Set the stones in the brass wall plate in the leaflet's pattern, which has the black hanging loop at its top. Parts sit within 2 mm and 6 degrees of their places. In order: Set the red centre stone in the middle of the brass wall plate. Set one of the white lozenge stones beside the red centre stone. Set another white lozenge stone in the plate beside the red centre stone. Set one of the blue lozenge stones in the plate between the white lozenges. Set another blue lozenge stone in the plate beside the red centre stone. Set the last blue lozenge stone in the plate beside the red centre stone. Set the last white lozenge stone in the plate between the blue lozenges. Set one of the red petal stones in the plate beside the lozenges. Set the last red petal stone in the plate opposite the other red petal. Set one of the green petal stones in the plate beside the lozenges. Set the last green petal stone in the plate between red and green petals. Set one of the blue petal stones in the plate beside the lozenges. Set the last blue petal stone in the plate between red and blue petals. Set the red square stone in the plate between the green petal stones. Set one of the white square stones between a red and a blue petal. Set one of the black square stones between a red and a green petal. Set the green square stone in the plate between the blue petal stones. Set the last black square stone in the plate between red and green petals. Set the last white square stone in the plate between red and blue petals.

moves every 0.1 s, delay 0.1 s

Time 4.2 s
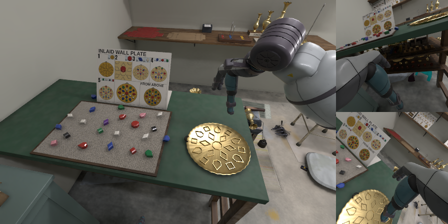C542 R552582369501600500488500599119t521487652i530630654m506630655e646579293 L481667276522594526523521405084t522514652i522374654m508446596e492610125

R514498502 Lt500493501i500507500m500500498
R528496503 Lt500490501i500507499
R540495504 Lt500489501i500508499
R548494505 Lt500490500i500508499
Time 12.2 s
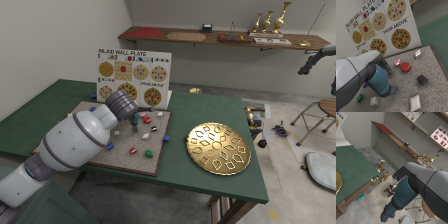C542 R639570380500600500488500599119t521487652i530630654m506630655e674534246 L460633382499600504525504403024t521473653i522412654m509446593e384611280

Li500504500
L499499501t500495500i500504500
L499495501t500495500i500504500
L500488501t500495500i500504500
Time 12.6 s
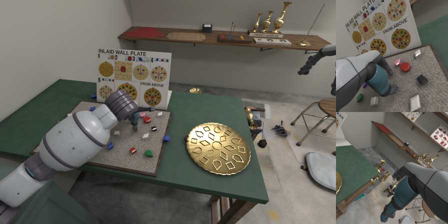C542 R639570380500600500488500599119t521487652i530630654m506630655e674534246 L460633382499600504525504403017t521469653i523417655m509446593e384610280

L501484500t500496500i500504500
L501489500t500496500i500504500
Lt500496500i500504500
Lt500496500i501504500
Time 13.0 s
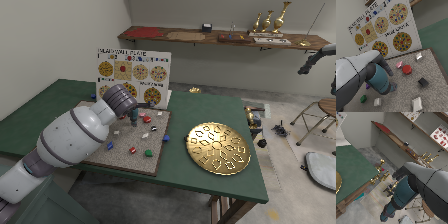C542 R639570380500600500488500599119t521487652i530630654m506630655e674534246 L460628382499600504525504403010t521464653i523422655m509446593e384609282

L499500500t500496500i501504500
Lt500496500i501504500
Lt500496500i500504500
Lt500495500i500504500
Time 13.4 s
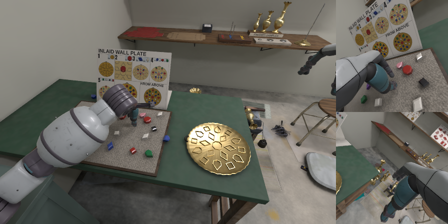C542 R639570380500600500488500599119t521487652i530630654m506630655e674534246 L460628382499600504525504403004t522460653i524426655m509446593e384609281

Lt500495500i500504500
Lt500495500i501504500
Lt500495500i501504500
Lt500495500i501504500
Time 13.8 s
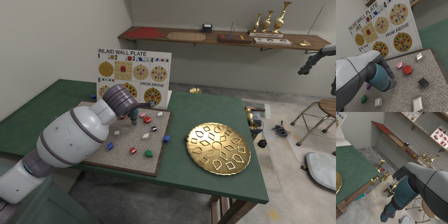C542 R639570380500600500488500599119t521487652i530630654m506630655e674534246 L460628382499600504525504403000t522454653i525430655m509446593e384609281

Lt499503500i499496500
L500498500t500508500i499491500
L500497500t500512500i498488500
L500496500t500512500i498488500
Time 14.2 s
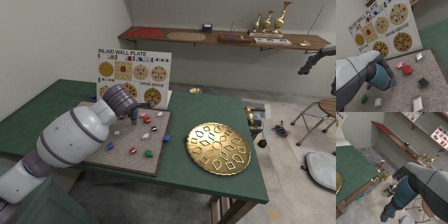C542 R639570380500600500488500599119t521487652i530630654m506630655e674534246 L460628382499600504525504403000t521457653i524427655m509446593e384609282

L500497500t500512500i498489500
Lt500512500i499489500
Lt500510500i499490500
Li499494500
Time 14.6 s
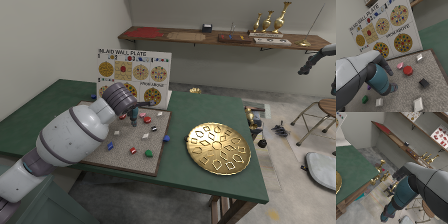C542 R639570380500600500488500599119t521487652i530630654m506630655e674534246 L460627382499600504525504403022t521471653i522413655m509446593e384609282

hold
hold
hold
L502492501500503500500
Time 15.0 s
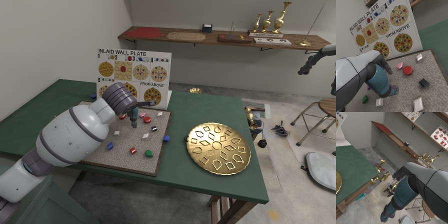C542 R639570380500600500488500599119t521487652i530630654m506630655e674534246 L460627382499600504525504403028t521476653i522409655m509446593e384609282

L504485503499507500500
L506486505499511500500
L508492506499514500500e495489505
L509497506499516500500e494490503
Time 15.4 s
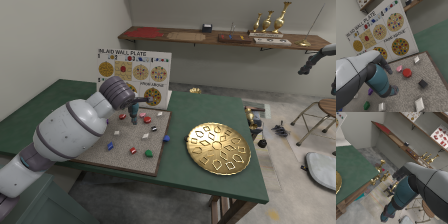C542 R639570380500600500488500599119t521487652i530630654m506630655e674534246 L463622384499600503510503401028t521476653i522409655m509446593e383605284

L509498507499517500500
L509500507499517500500
L509501508499517499500
L509501508499518499500
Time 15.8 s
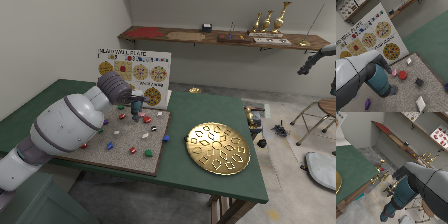C542 R639570380500600500488500599119t521487652i530630654m506630655e674534246 L467622387499600501482501402028t521476653i522409655m509446593e382602286

L510500507499518500500
L509502507499517500500
L509505507499517499500
L508508507499515499500
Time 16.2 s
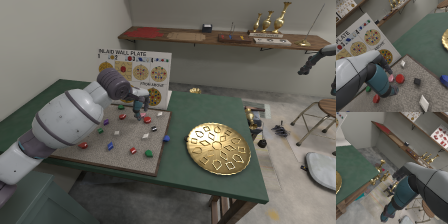C542 R639570380500600500488500599119t521487652i530630654m506630655e674534246 L471623390499600499460499408028t521476653i522409655m509446593e383599289

L507511506499513500500
L506512504499510500500
L504510502500506500500
L501507501500503500500
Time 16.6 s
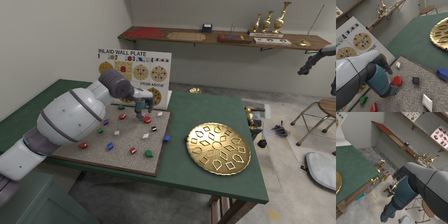C542 R639570380500600500488500599119t521487652i530630654m506630655e674534246 L473627392499600499447498415028t521476653i522409655m509446593e384599290

hold
hold
L500500500
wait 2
L501503500
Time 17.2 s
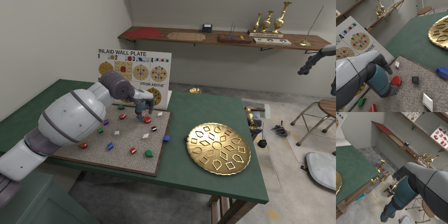C542 R639570380500600500488500599119t521487652i530630654m506630655e674534246 L473628392499600498446498416028t521476653i522409655m509446593e384600290

L501506499
L501510498
L500512499
L500511500
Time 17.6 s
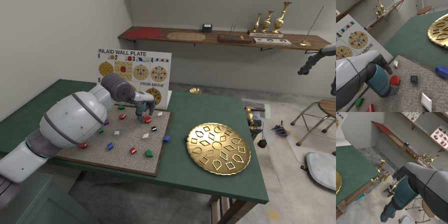C542 R639570380500600500488500599119t521487652i530630654m506630655e674534246 L474632391499600498446498416028t521476653i522409655m509446593e385601289

L500507500t500497500i500503500
L500504500t500494500i501506500
Lt500494500e497498500
Lt500495500i501506500
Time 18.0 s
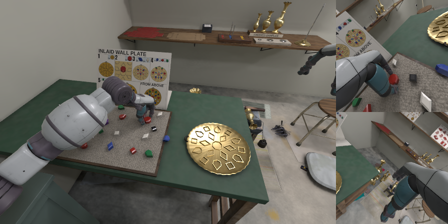C542 R639570380500600500488500599119t521487652i530630654m506630655e674534246 L474634391499600499446498416022t521471653i522412655m509446593e385602289

Lt500495500i501506500
Li501507500
Lt500499499i500504499
L500498499t501494498i501507498m500500498
L500494499t501490498i502511497m500501496
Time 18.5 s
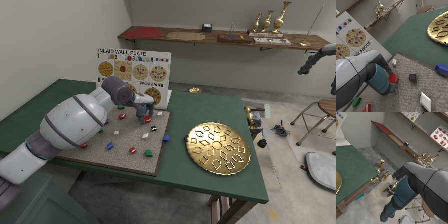C542 R639570380500600500488500599119t521487652i530630654m506630655e674534246 L474633391499600499446498416019t521469653i523416655m509446593e384601288

L500488500t501487497i502512497
L500484501m500500496
L500488500m500500496
Lm500500496
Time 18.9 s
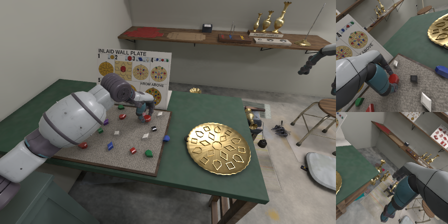C542 R639570380500600500488500599119t521487652i530630654m506630655e674534246 L474628391499600499446498416017t522468653i523416655m509446588e384599290

Lm500500496
hold
L502499500500501500500m500500496
L510494496500502500500
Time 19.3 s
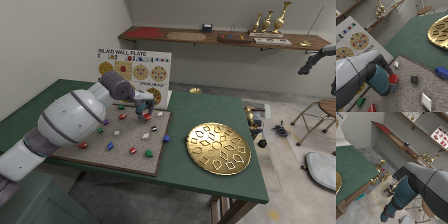C542 R639570380500600500488500599119t521487652i530630654m506630655e674534246 L474628391499600498446498416017t522468653i523416655m509446584e384599290

L520490491500503500500m500500496
L533493485500505500500
L542498480500506500500
L549500477500507500500m500498499
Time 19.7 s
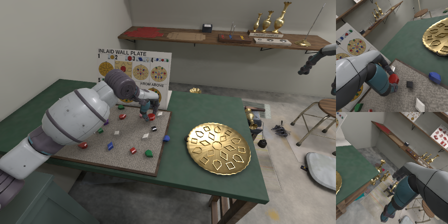C542 R639570380500600500488500599119t521487652i530630654m506630655e674534246 L487625385499600499441498420017t521468653i523416655m509446580e389601293

L551500477500507500500
L552500476499508500500e525504513
L552500476499508500500e526503513
L552499476500508500500e528504513
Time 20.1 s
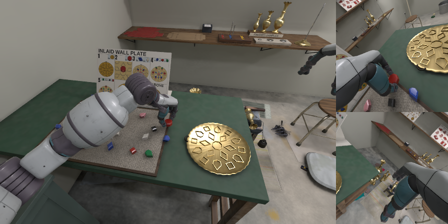C542 R639570380500600500488500599119t521487652i530630654m506630655e674534246 L505626377498600498433498426018t521468653i523416655m509444579e400603298

L552500476500508500500
L551499476500508500500
L551499476500508500500
L551500476499508499500
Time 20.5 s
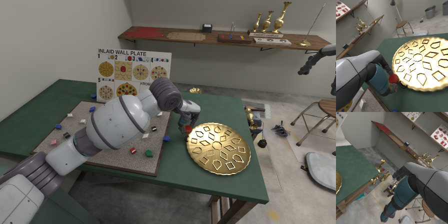C542 R639570380500600500488500599119t521487652i530630654m506630655e674534246 L527625367498600499425498434018t521468653i523416655m509444579e413605304

L550501477499507499500
L545505479500506500500
L538509482500506500500
L527511487500504500500e518503502
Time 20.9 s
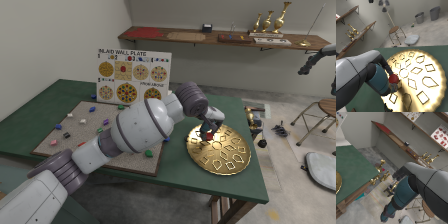C542 R639570380500600500488500599119t521487652i530630654m506630655e674534246 L548627358497600498419497442018t521468653i523416655m509444579e427607307

L518509491500503499500
L510505495
L504503497
L501501500
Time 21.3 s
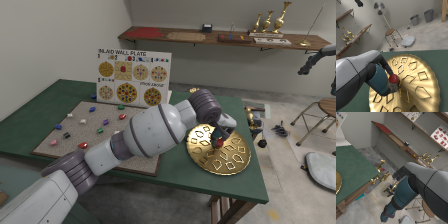C542 R639570380500600500488500599119t521487652i530630654m506630655e674534246 L555630354498600498416497445018t521468653i523416655m509444579e431608307

hold
Lt502488498
hold
hold
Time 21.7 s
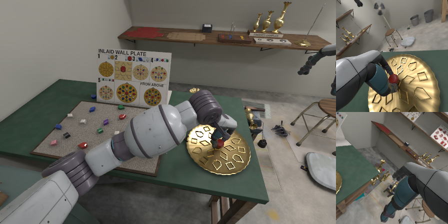C542 R639570380500600500488500599119t521487652i530630654m506630655e674534246 L555631354498600498416498445018t522468653i523416655m509444579e431608307

L499502502
L498504504
L498506504500499501500
L499506502
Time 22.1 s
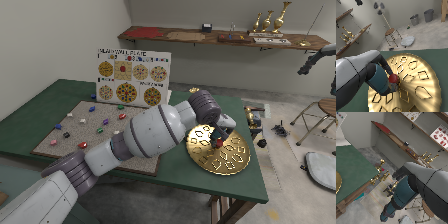C542 R639570380500600500488500599119t521487652i530630654m506630655e674534246 L554632356498600498417497445018t522468653i523416655m509444579e430609306

L500505501
L499504500
L499503500
Lt501491498i500509498
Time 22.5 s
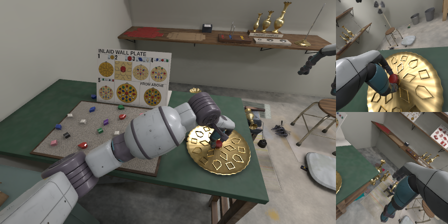C542 R639570380500600500488500599119t521487652i530630654m506630655e674534246 L554634356497600498417497445018t522468653i523416655m509444579e430609306

L500501500t500497500i500503500
L500502500t500501500i500499500
hold
Li500498500
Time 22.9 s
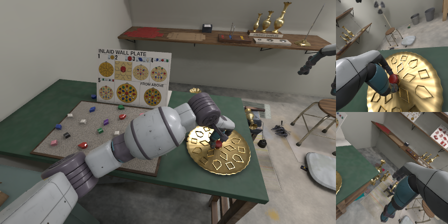C542 R639570380500600500488500599119t521487652i530630654m506630655e674534246 L554634356498600499417497444020t522470653i523416654m509444579e430609306

Lt500501500i500498500
Lt500502500i500496500
Lt500503500i500495501
Lt500502500i500494501
hold
Li499493501
hold
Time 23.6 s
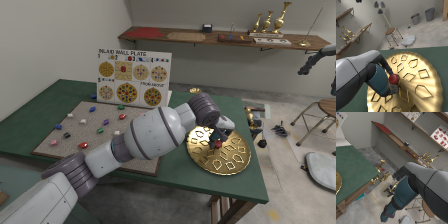C542 R639570380500600500488500599119t521487652i530630654m506630655e674534246 L554634356498600499417497444023t522473653i523415654m509444579e430609306

L501499501i499492501
L501496501
L501492501i499492501
L499487500i500501500m500501505
L491483501500503500500i500504500m500502509
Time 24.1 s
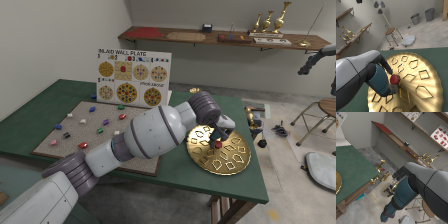C542 R639570380500600500488500599119t521487652i530630654m506630655e674534246 L554631356498600498417497445027t522473653i522407655m509444580e430608307

L480482502500506500500t500497500m500501513
L468482504500509499500t499495500i500506500
L459483505500512499500t500498499i500504499
L452490506500513499500t500495499i501508499m499500500
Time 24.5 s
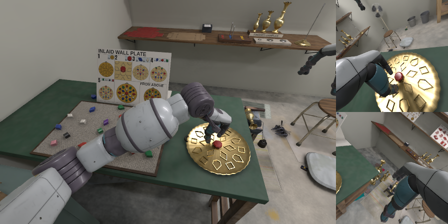C542 R639570380500600500488500599119t521487652i530630654m506630655e674534246 L544624357498600499412498453020t521470653i522413655m509446592e419604307

L450496506500514499500t500499500i500503500m500500501
L450500506499515499500t500497500i500504500m500500499
L450500507499515499500t500502500i500499500m500500501
L449500507499514499500t500501500i500499500
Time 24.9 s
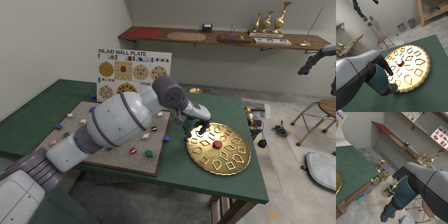C542 R639570380500600500488500599119t521487652i530630654m506630655e674534246 L524622359500600500404500473015t522467653i523418655m509446592e403601302

L449500507500514500500t500501500
L449501507500514500500
L449501507499515499500e472489489
L449503507499515499500
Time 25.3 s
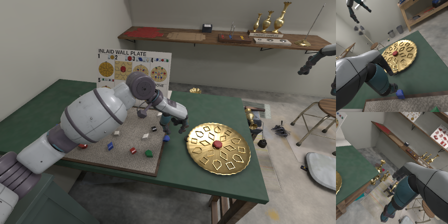C542 R639570380500600500488500599119t521487652i530630654m506630655e674534246 L502622362501600501400501493017t522468653i523416655m508446593e390598296

L451504507499514500500
L456509506499512500500
L463513505499511500500
L472513503499508500500
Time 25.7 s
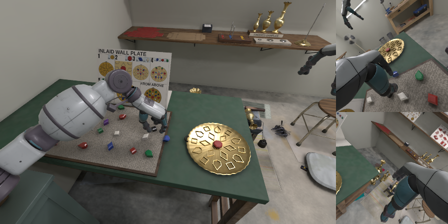C542 R639570380500600500488500599119t521487652i530630654m506630655e674534246 L483624364503600501401503513017t522468653i523416655m508446593e382596291

L481511502499505501500
L490507502500503501500
L496503501
L499501500
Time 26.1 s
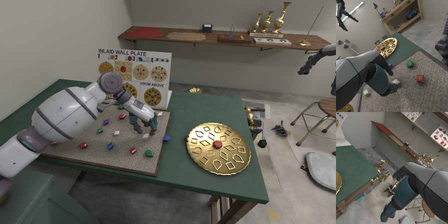C542 R639570380500600500488500599119t521487652i530630654m506630655e674534246 L476628365504600500402504520017t522468653i523416655m508446593e381596290

hold
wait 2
L499502500
L498505500500499500500
L498510500
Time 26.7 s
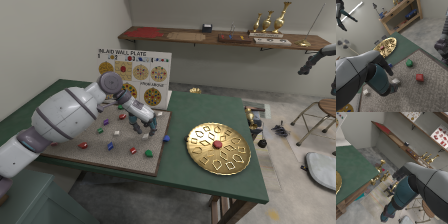C542 R639570380500600500488500599119t521487652i530630654m506630655e674534246 L475629365503600500402503519017t522468653i523416655m508446593e381596289

L499511500500499500500
L499509500
L499506500t500499500i500502500
L500504500t500496500i501505500
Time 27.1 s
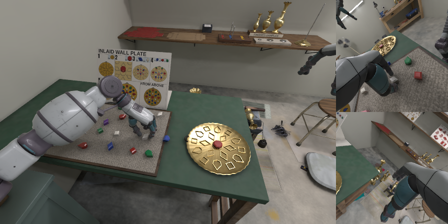C542 R639570380500600500488500599119t521487652i530630654m506630655e674534246 L475633365503600500402503518017t522468653i523416655m508446593e381598288

hold
L500501500t500496500i501505500
L500501500t500497500i500505500
Lt500497500i500505500
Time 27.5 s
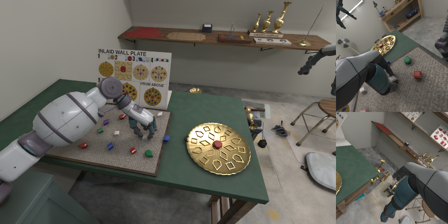C542 R639570380500600500488500599119t521487652i530630654m506630655e674534246 L475633365503600500402503518011t522465653i524422655m508446593e381598288

Lt500496500i500505500
L501498500t500496500
L501494500t500497499i500503499
L500488500t500494498i501508497m500500497
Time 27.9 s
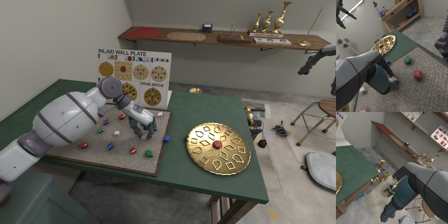C542 R639570380500600500488500599119t521487652i530630654m506630655e674534246 L475633365503600500402503518008t522463653i524425656m508446593e381598288

L499485500t501490497i502512496m500501496
L500489500t501489497
Lt501488497m500500496
Lm500500496
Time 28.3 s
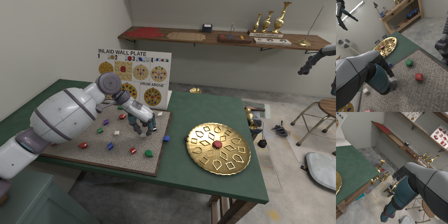C542 R639570380500600500488500599119t521487652i530630654m506630655e674534246 L475628365503600500402503518006t521463653i524427655m508447589e380596289

Lm500500496
L501499500500499500500m500500496
L510495497500496500500e500497501
L521492494500493500500m500500496e502499502
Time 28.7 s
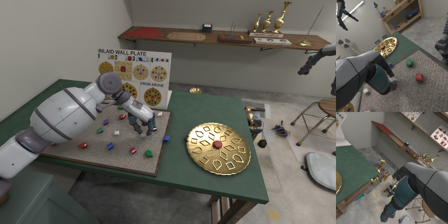C542 R639570380500600500488500599119t521487652i530630654m506630655e674534246 L475628364503600500402503517006t521463653i524427655m508446584e380596289

L534494491500488500500e506504503
L543499488500484500500m500500497
L549500487500482500500m500499498
L553499486500481500500
